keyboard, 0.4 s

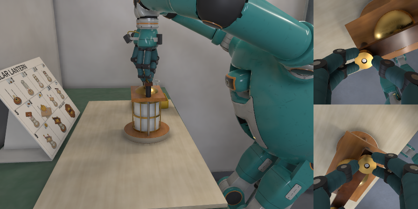R -42 160 901, 0 100 1, 77 -1 64, 17, tips 0 -17 145, 12 16 147, -12 16 146. L -24 159 769, 0 100 0, 37 0 93, 17, tips 0 17 144, 12 -17 146, -12 -16 145. Base. Camera 403, 0 31 95, 100 -1 0

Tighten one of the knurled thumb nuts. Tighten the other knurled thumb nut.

R> e12 x15 L> d1 e13 x15
